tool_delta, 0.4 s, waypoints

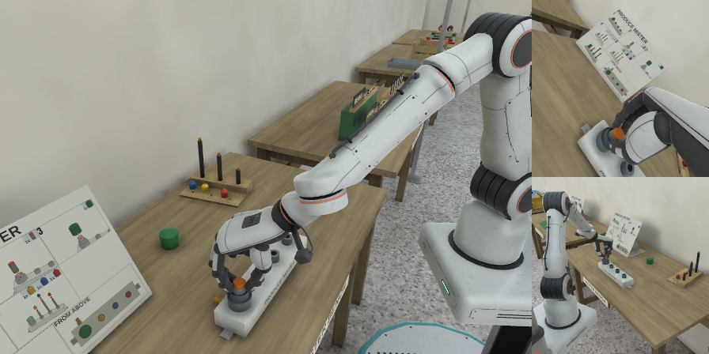R -50 590 614, -6 99 12, -99 -8 15, 19, tips 22 46 176, 34 87 178, 9 85 178, -14 61 80, -31 60 72. Base. Camera 697, 0 48 88, 100 -1 0

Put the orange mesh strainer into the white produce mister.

R501501501500500500485t500507498i500497500m499496498r500500500l501500500 B500500500
